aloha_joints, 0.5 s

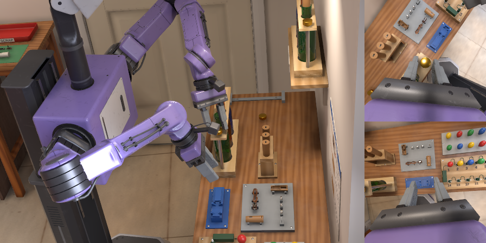R joints 142 52 56 131 74 77 41, 445 -146 196, 42 9 -91, 21 -98 0, 44. L joints -49 134 -116 128 91 62 1, 420 54 186, 23 -37 -90, -85 -53 0, 36. Torso joints 637. Base. Camera 794 -1325 1288, -26 76 -60, 96 23 -13
[-0.852, 2.330, -2.025, 2.226, 1.584, 1.090, 0.010, 0.39, 2.474, 0.904, 0.973, 2.293, 1.299, 1.346, 0.708, 0.46, 0.637, 0.000, 0.000, 0.000]

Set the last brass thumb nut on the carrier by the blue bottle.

[-0.752, 2.182, -2.034, 2.204, 1.616, 1.256, -0.118, 0.46, 2.473, 0.902, 0.974, 2.292, 1.299, 1.346, 0.709, 0.46, 0.637, 0.000, 0.000, 0.000]
